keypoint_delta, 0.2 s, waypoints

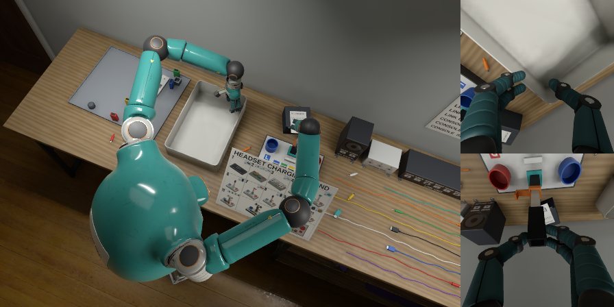R 364 1234 678, 19 87 46, -92 -1 39, 23, tips 0 -20 145, 12 20 146, -12 20 146. L 78 1340 853, 0 100 0, -38 0 93, 37, tips 0 28 145, 12 -27 147, -12 -26 146. Base. Camera 1492, 5 91 42, 100 -6 0

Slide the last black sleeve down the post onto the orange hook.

R500527500486500506514500494t500513495i500490496m500490496 L500500500499500504502500495t500500500i500500500m500500500 B500500500
